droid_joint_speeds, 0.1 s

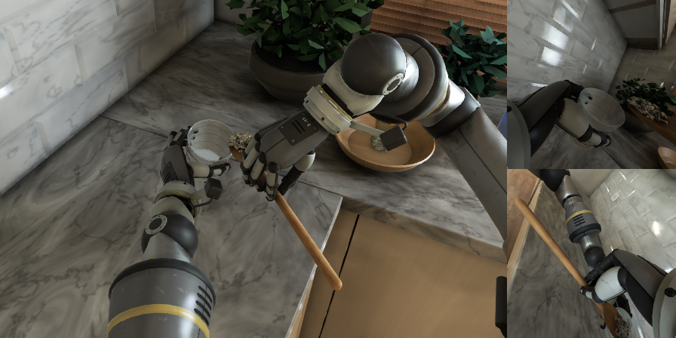R joints 124 58 -55 118 97 -80 7, 599 -153 237, 18 0 -98, 57 81 10, 4, tips 14 26 104, 17 44 106, 2 42 104, -12 56 103, -24 62 92. L joints 124 8 -96 72 31 5 126, 746 -245 182, -20 -93 -30, -90 30 -33, 69, tips 12 1 104, 18 -81 105, 3 -80 105, -10 -77 102, -23 -77 91. Torso joints 133. Camera 478 251 657, 26 -69 -67, -92 -40 5

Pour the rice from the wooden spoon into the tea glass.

[-0.11, 0.40, 0.06, 0.23, -0.08, -0.03, 0.13, 1.00, 0.000, 0.000, 0.000, 0.000, 0.000, 0.000, 0.000, 0.000, 0.000, 0.000, 0.000, 0.000, 0.000, 0.000, 0.000, 0.22, -0.40, -0.44, -0.35, 0.40, -0.35, 0.37, 0.33, 0.000, 0.000, 0.000, 0.000, 0.000, 0.000, 0.000, 0.000, 0.000, -0.014, -0.001, -0.002, 0.000, 0.000, 0.000, 0.000]
